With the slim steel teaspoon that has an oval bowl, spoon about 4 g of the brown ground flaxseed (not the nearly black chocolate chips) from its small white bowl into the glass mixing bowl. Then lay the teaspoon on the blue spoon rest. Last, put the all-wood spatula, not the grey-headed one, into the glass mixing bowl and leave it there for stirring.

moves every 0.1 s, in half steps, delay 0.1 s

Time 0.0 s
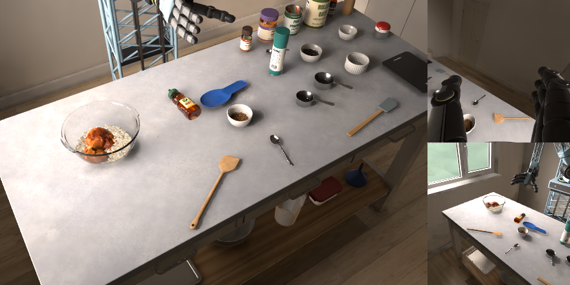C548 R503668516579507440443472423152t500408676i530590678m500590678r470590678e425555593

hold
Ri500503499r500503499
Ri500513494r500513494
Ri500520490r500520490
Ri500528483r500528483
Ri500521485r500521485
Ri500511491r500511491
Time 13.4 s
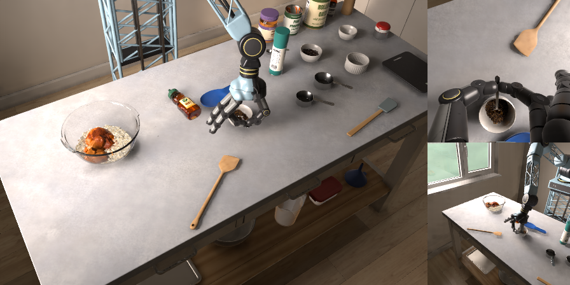C548 R534749493500596472401496485000t500486658i530616664m500507660r470616664e463600551

R501510493533500506500
R501510491533500506500t500503499i500501500m500495496r500501499
R502510488531500506500
R503510486531500506500
R506512482531500506500i500501499m500495497
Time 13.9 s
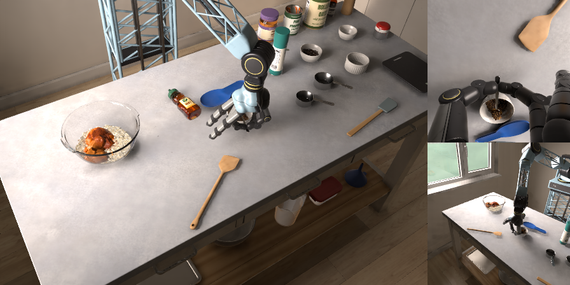C548 R534752492495600499402495483000t500487658i530618663m500507660r470616663e457617542

R505512481529500507500t500502499i500503498
R505508481526500506500
R505504485521500504500
R502500488515500505500
R500500494508500503500
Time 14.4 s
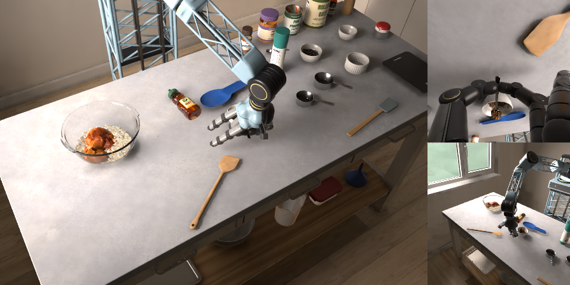C548 R535754488490597523402495482000t500487658i530619662m500507660r470617663e462636538

R501498497
hold
hold
hold
hold
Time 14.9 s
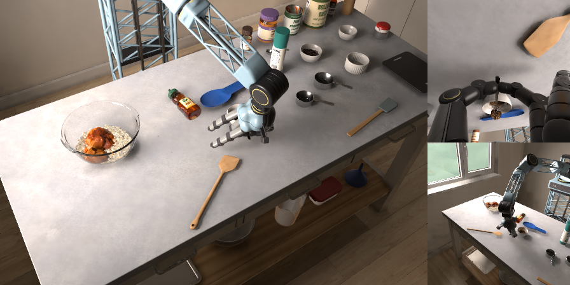C548 R535754487489596527402494482000t500487658i530618663m500507660r470617663e464638537

R500494500501500497500
R500486500504500494500
R500474500506500489500
R498464501506500484500
R493448499506500484500
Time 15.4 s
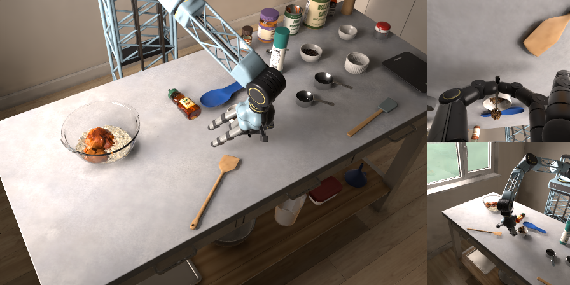C548 R536750487494595529402500482000t500487658i530618663m500507660r470617663e461638537

R482436494506500489500
R476422490
R467418488503500497500
R454422485
R442436481e463460509
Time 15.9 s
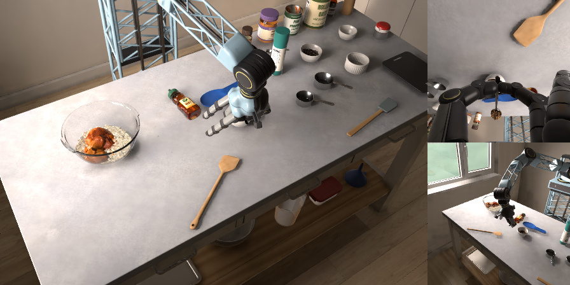C548 R530732485501595532402508482000t500487658i530618663m500507660r470617663e451629538

R433456474
R423472472502500499500
R412488467
R405494466
R406500468500500500500
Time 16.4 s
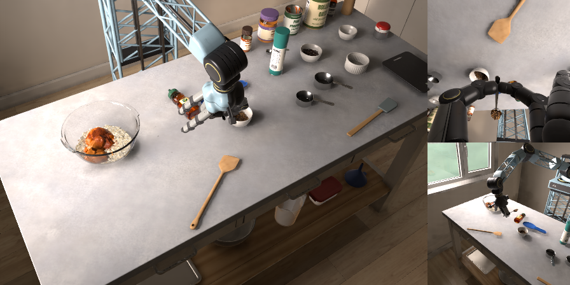C548 R510724478502595532402509482000t500487658i530618663m500507660r470617663e439623539

R405500466499500498500
R405500466
R405500464
R407500465e463506505
R405498466500500500500e465506504
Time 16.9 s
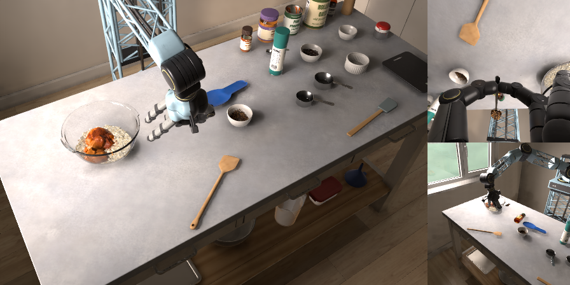C548 R486724469504595532402510482000t500487658i530618663m500507660r470617663e425624540

R405498466e465512504
R405500466e467516503
R405500466500500500500e468518502
R405500466499500498500e470518502
R405500466e474520500
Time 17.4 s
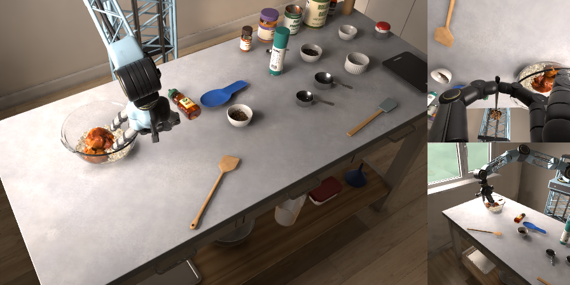C548 R461723460505595532402511482000t500487658i530618663m500507660r470617663e416627541

R405500466e480524498
R407500465500500500500e486528497
R408506467
R412520467500500500500
R421536473497502499500
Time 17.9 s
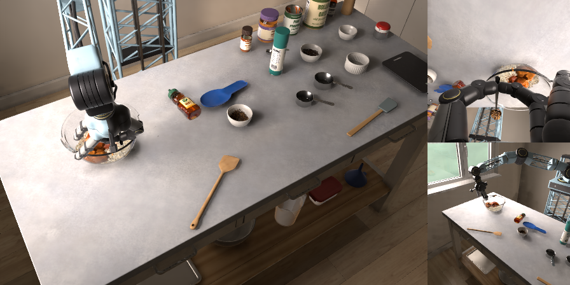C548 R437724452506595532402512482000t500487658i530618663m500507660r470617663e411634541

R441532479488502498500
R460514488480504498500
R478492499471506497500
R488482503465508495500
R492478508463508494500
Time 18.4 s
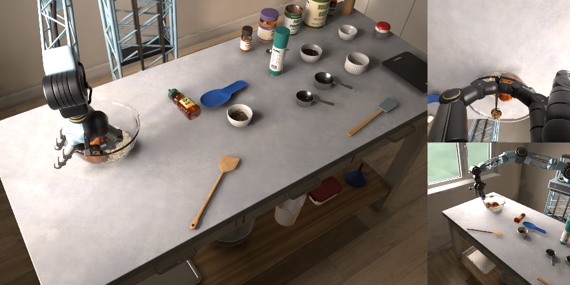C548 R425729448509598517402512484000t500487658i530618663m500507659r470617663e400635544

R492478512461508495500
R491478515460508493500
R492476516460508493500e437420572
R493476518460510493500
R494478522461510495500
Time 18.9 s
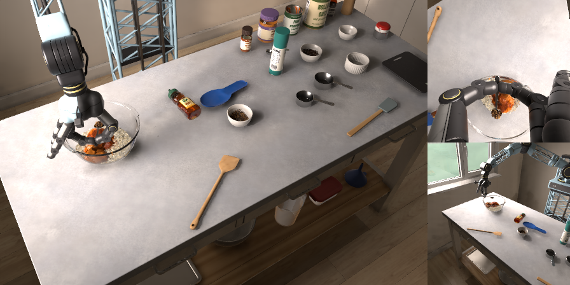C548 R422724449513598483402511487000t500487658i530618663m500507659r470617663e381614561

R493480525462510497500
R493478525462508497500
R497480525464508498500
R497482523470508500500e540420533
R498484520474508500500e552428521
